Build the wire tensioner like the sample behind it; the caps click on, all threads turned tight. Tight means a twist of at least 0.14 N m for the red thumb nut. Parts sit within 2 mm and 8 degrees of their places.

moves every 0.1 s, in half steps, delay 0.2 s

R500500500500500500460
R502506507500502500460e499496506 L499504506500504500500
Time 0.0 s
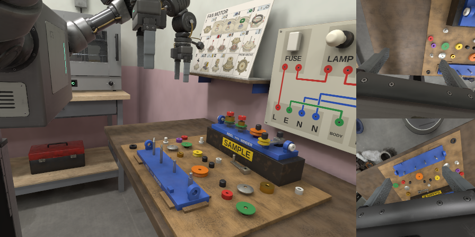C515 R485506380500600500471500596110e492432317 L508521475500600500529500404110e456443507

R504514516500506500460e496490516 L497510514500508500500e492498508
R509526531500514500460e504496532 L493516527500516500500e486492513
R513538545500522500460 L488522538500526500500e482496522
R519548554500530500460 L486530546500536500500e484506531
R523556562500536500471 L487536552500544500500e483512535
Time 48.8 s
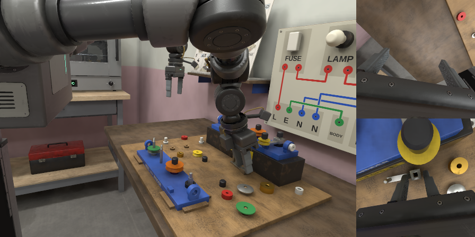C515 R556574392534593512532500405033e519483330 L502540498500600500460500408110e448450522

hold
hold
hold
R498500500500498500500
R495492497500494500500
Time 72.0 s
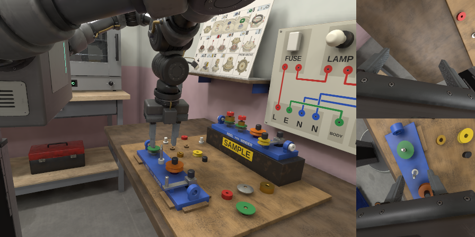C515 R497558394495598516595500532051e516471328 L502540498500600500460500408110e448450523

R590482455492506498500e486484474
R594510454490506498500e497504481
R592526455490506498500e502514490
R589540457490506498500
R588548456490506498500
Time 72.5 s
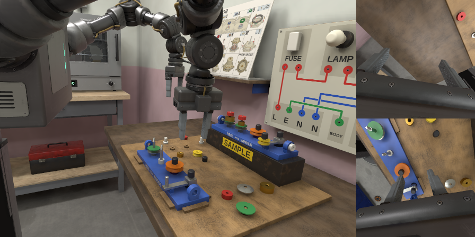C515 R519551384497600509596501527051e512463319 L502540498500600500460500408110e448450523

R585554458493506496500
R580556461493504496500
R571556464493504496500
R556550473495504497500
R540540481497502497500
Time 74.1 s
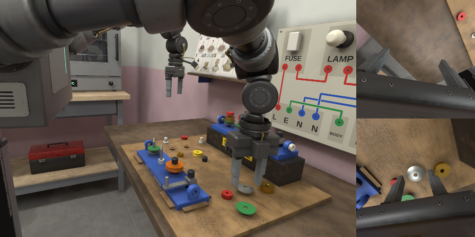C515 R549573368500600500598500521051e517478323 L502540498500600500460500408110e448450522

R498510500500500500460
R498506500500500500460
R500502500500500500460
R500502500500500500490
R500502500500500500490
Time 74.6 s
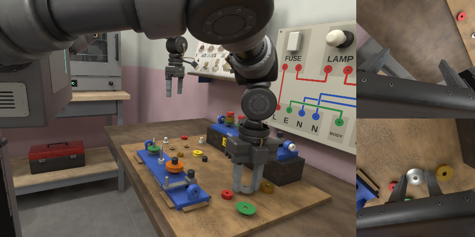C515 R549576368500600500598500521039e517480323 L502540498500600500460500408110e448450522

R500502500500500500490
R500500500
R498488500
R495474503
R474464512
R448462524
R429462534
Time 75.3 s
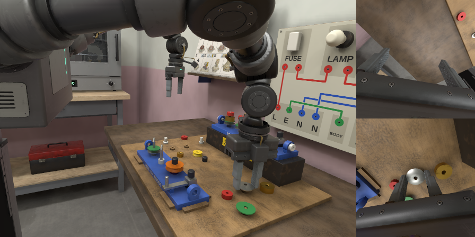C515 R549574369500600500598500521038e517479323 L502540498500600500460500408110e448450522

R418464539e494468507
R413466542
R411468541
R411472541
R411472543
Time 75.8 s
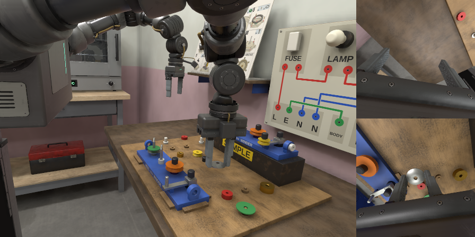C515 R530564378501600500598499521038e516471323 L502540498500600500460500408110e448450522

R411476543
R411482541
R420490537
R434496533e498488547
R457506522e499496535
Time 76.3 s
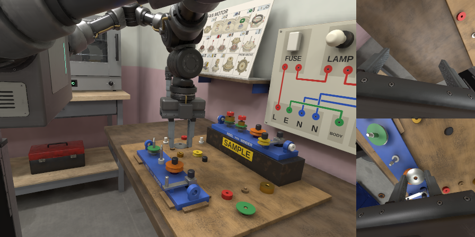C515 R506557389501600500598499521038e515466333 L502540498500600500460500408110e448450522

R474512512e503504521
R489510503
hold
R500502500
hold
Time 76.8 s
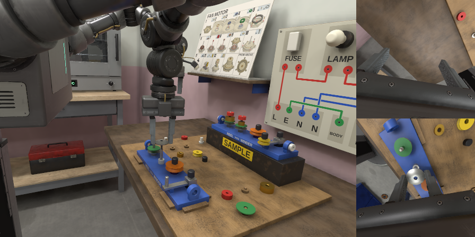C515 R496558394500600500598500521038e515465342 L502540499500600500460500408110e448450522

hold
R500500500
R500504500
R500508500
R500514500
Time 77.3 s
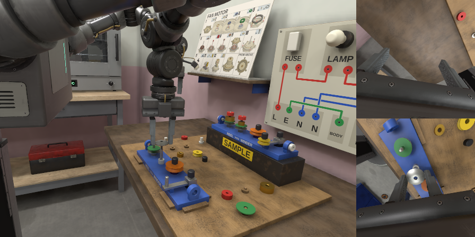C515 R496559394500600500598500521038e515465342 L502540498500600500460500408110e448450523

R500520500
R500526500
R500532500
R500534502
R500530502
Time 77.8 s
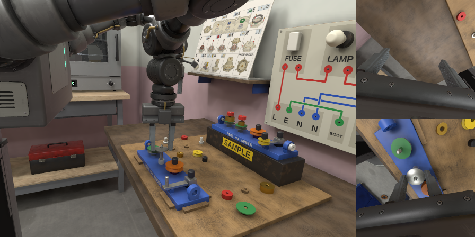C515 R496564394500600500598500521039e516469343 L502540498500600500460500408110e448450523

R500524502
R500516502
R500508502
R500504502
hold
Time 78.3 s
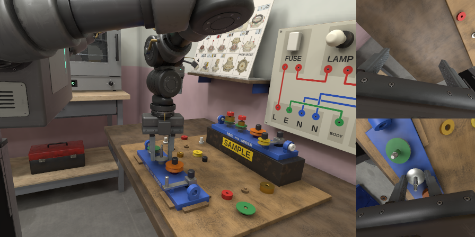C515 R496571394500600500598500521038e518475344 L502540498500600500460500408110e448450523

hold
R500500502502500500510
hold
R500500502500500500500
R500496500
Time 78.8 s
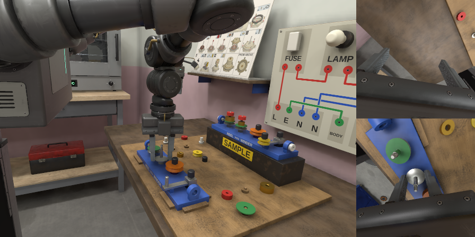C515 R496571394500600500598500521038e518476344 L502540498500600500460500408110e448450523

R500482500
R500466500
R503446503500504500500
R512432509500508500500e484442492
R532438529500512500500
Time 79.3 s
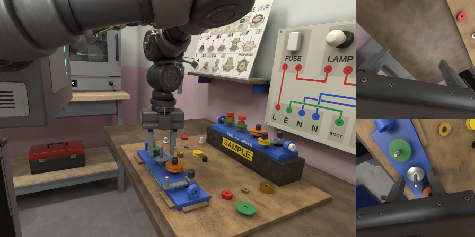C515 R496566394500600500598500520048e517473343 L502540498500600500460500408110e448450523

R554456547500514500500
R568492559500516500500
R572524564500516500495
R571546562500516500500
R564556556500516500500
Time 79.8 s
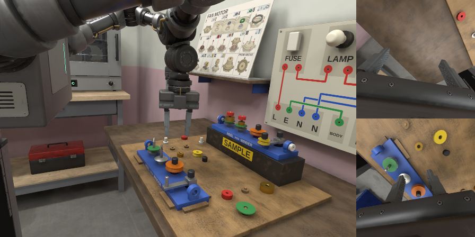C515 R508556405500600500600500508048e515464347 L502540498500600500460500408110e448450522

R554556547500514498500
R542552538500510498500
R528542526500506498500
R517530513500504498500
R507516506
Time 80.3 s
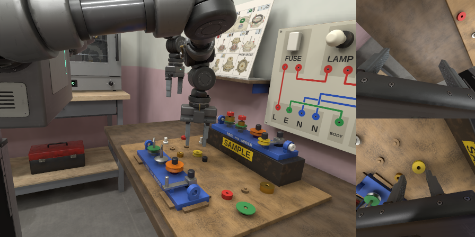C515 R523569418499600500600501495043e516476361 L502540498500600500460500408110e448450522

R502506500
hold
hold
R500504500
R500510500
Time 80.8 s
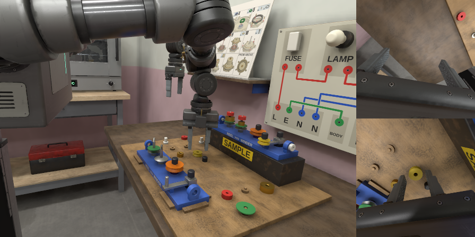C515 R524572419500600500600500494043e516479364 L502540498500600500460500408110e448450522

R500514500
R499516498
R499514498
R500508500500500500460
R500504500500500500460
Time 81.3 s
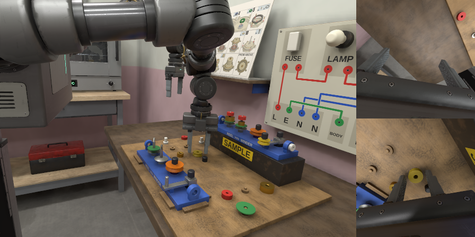C515 R524575419500600500600500494043e516481364 L502540498500600500460500408110e448450522

R500504500500500500460
hold
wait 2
R498500500
R497490495
R495478488500502500500
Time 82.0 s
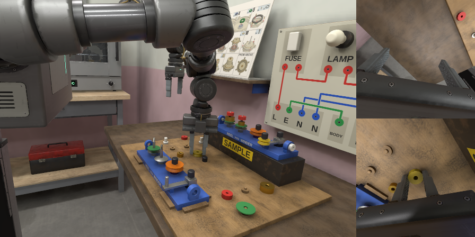C515 R524576419500600500600500494031e516482364 L502540498500600500460500408110e448450522

R489466470500508500500e502468468
R482464450500512500500
R474462431500514500500
R470462422500518500500
R469464418500522502500
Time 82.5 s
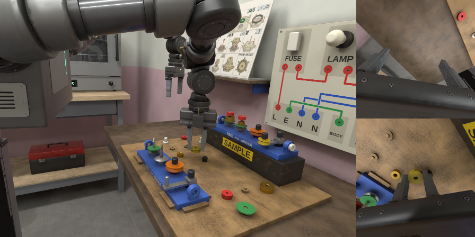C515 R521569411500600500599500488031e517476357 L502540499500600500460500408110e448450522

R468468415500522502500e494464418
R466470415500522502500e487454422
R467472413500524502500e483464419
R467478413500524500500
R467482411498524500500
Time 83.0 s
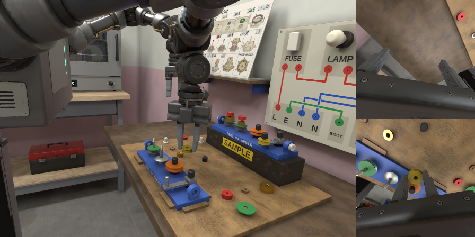C515 R513560389500600501595500469031e516467335 L502540498500600500460500408110e448450523

R465488411498522501500
R467494413500520502500
R472506425500516502500
R479516439500512500500
R487524464498508500500
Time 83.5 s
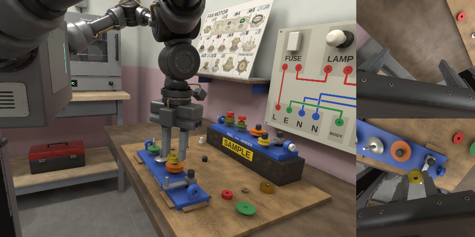C515 R504557365500600501586500450031e510465311 L502540498500600500460500408110e448450522

R494522484e501510494
R497514495
hold
hold
hold
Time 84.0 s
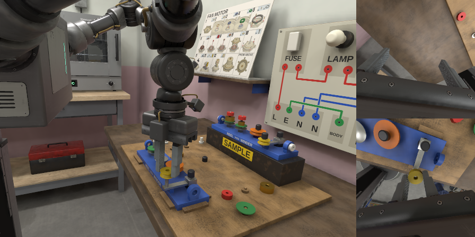C515 R501561358500600500584499446031e509468303 L502540499500600500460500408110e448450523

R500502500
R500504502502502500500
R500508502
R500512500500500500500
R500518498
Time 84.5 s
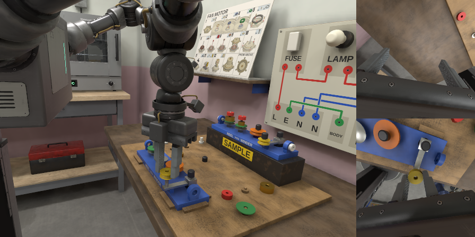C515 R501562358500600500584500445031e509469303 L502540498500600500460500408110e448450522

R500520500
R498522500
R500518500
R500514500
R500508500
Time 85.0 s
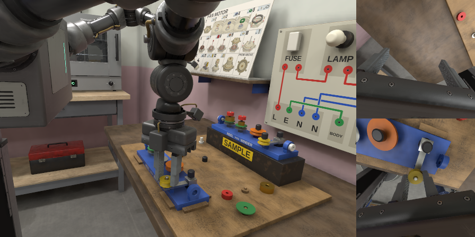C515 R501567358500600500584500445031e510472304 L502540498500600500460500408110e448450522

hold
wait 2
R500502500500500500510
R500500500
hold
R500496500
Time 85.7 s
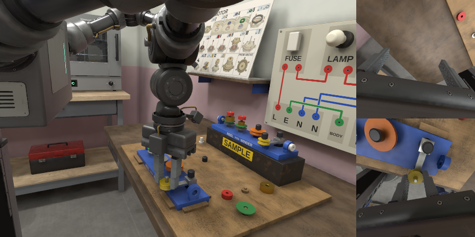C515 R501568358500600500584500445031e511474304 L502540498500600500460500408110e448450523

R500484500
R504472499500500500511
R517460496
R537454491
R562470485e483480477
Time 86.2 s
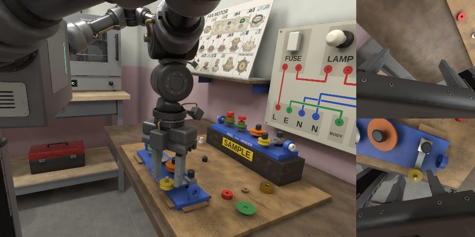C515 R502565358500600500584500445052e510472303 L502540498500600500460500408110e448450522

R584490480e490496483
R594510481e500512492
R594522481e508520502
R592532480e511520507
R585538481
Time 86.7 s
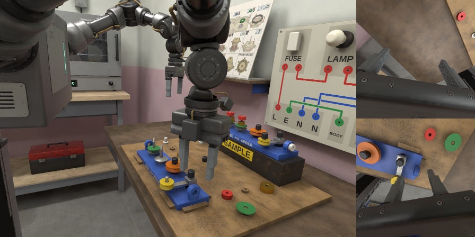C515 R519560354500600500584500445052e507469299 L502540498500600500460500408110e448450522

R572538483
R559534486
R540528490
R522522495
R509512498
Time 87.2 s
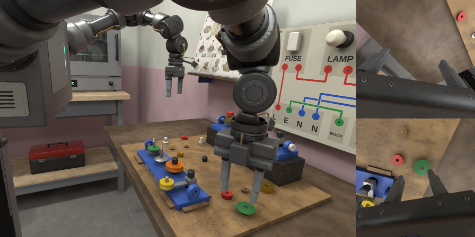C515 R541569349499600500584501445052e510475302 L502540498500600500460500408110e448450523

hold
hold
R498506500
R498510500
R498512500
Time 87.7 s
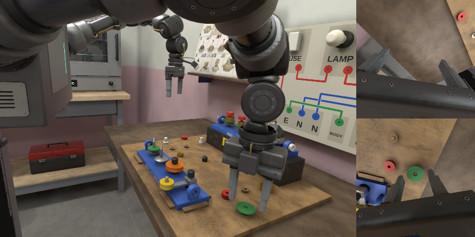C515 R544572349500600500584500445052e511477303 L502540498500600500460500408110e448450523

R498512501
R500510502
R500506500500500500460
R500504500500500500460
R500504500500500500460
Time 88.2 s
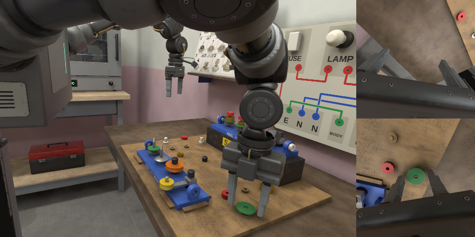C515 R543575349500600500584500445052e511479303 L502540498500600500460500408110e448450522

R500502500500500500460
R500500500500500500490
R500500500500500500490
R500498500500500500490
R500484500
R495468503
R479452519
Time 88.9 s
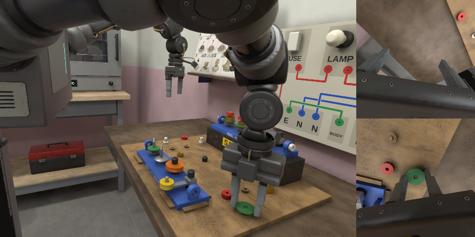C515 R543575349500600500584500445038e512479304 L502540498500600500460500408110e448450523

R459446539
R442448557
R429456567e503466530
R422466573e506468541
R421470575e509474552
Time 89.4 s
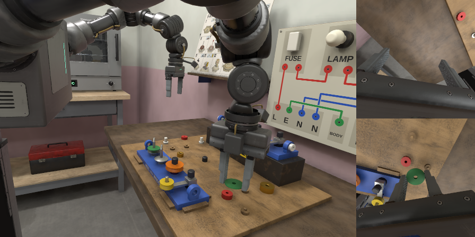C515 R536563356501600500584500445038e511472305 L502540498500600500460500408110e448450522

R421476575e510474558
R421480577
R419486576
R419492574
R427500568
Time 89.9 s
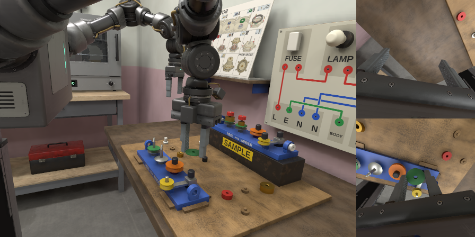C515 R514556376501600500584499445038e513465320 L502540498500600500460500408110e448450522

R440506559
R459512541
R476516523
R490512508
hold
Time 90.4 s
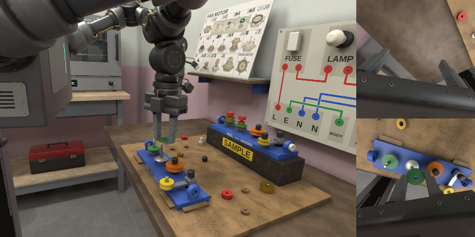C515 R497556393500600500584499445038e515464340 L502540499500600500460500408110e448450522

hold
hold
R502502500
R502504500
R500508500
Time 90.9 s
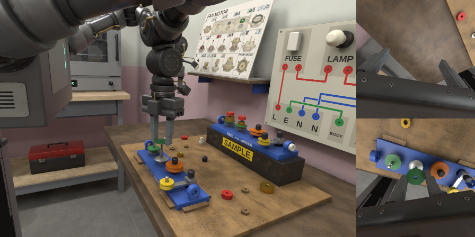C515 R495558394500600500584500445038e515465341 L502540498500600500460500408110e448450522

R500512500
R500518500
R500524500
R500528498e505516505
R500530498
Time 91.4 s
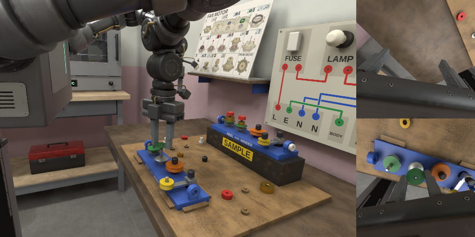C515 R496561394500600500584500445038e516467342 L502540498500600500460500408110e448450522

R500528500
R500520500
R500514500
R500508500
hold
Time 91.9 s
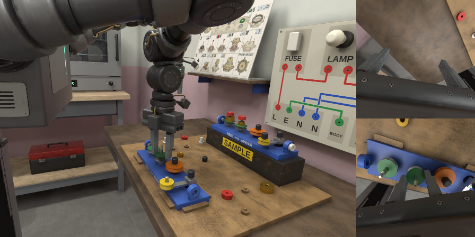C515 R496568394500600500584500445038e517472343 L502540498500600500460500408110e448450523

R500502500
hold
hold
R500500500500500500510
hold
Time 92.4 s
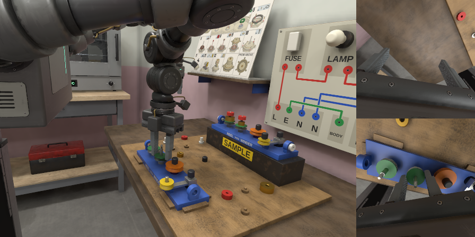C515 R496568394500600500584500445038e517473344 L502540498500600500460500408110e448450522

R500498500
R500496500
R500484502
R502472507
R514470524
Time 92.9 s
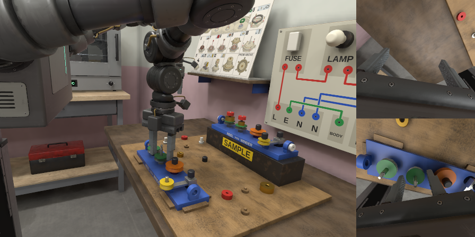C515 R496568394500600500584500445048e517473343 L502540498500600500460500408110e448450522

R530476545500500500485
R541498564
R549522574
R545536565
R534538552e498526549
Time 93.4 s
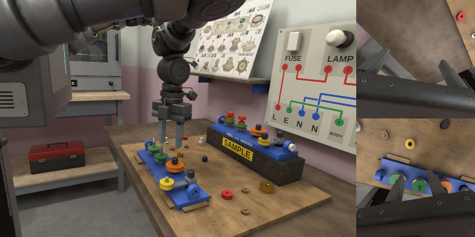C515 R503564405500600500584500445042e516469349 L502540498500600500460500408110e448450522

R523532533
R512524518
R504514507
hold
hold
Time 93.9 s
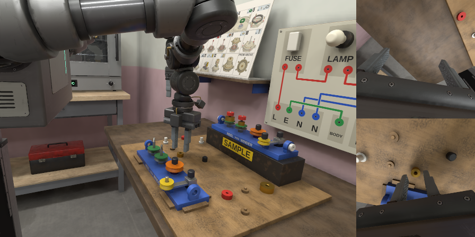C515 R510572416500600500584500445033e516476360 L502540498500600500460500408110e448450522

hold
R500506500
R500514500
R500516500
R500514500
R500510500
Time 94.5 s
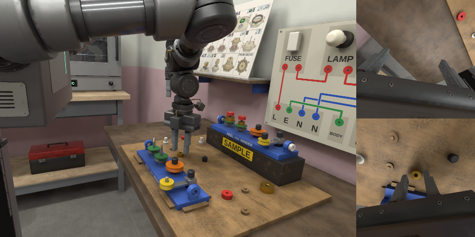C515 R510573416500600500584500445033e516478361 L502540498500600500460500408110e448450522

R500506500500500500467
R500504500
R500504500
hold
hold
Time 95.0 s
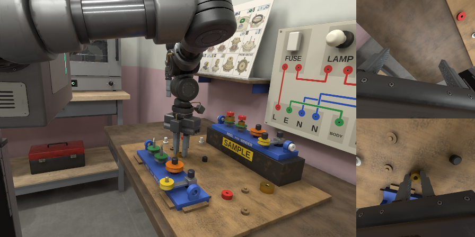C515 R510576416500600500584500445021e516480361 L502540498500600500460500408110e448450522

hold
R499500498
R497488495
R494470490
R485450478
R475438461
R463434443
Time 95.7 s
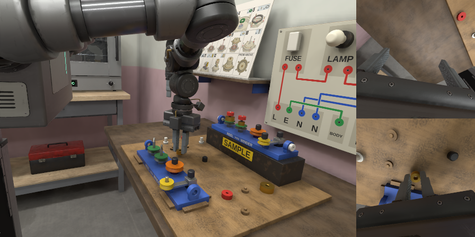C515 R509572414500600500584500445021e516477360 L502540499500600500460500408110e448450522

R457436435
R455448433e490450442
R460466438e493466449
R472490458e498490468
R483508477
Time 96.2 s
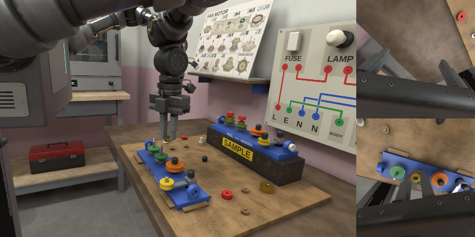C515 R500557400501600501584500445021e515464346 L502540498500600500460500408110e448450522

R492512490
hold
hold
hold
R500500502
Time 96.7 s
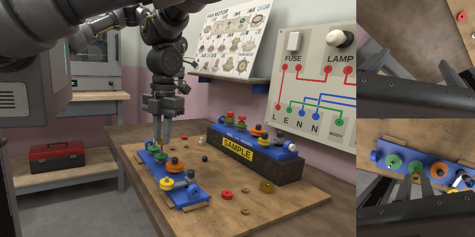C515 R496557394500600500584500445021e515464341 L502540499500600500460500408110e448450523

R501504502
R501510502
R500516500
R500522498
R500528498
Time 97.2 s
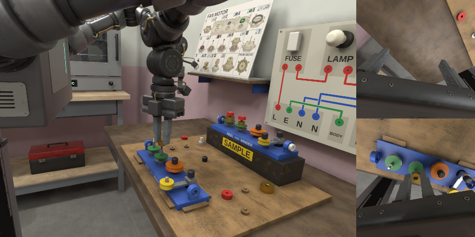C515 R496558394500600500584500445021e515465342 L502540498500600500460500408110e448450522

R500530500
R500526500
R498518500
R500510500
R500504500
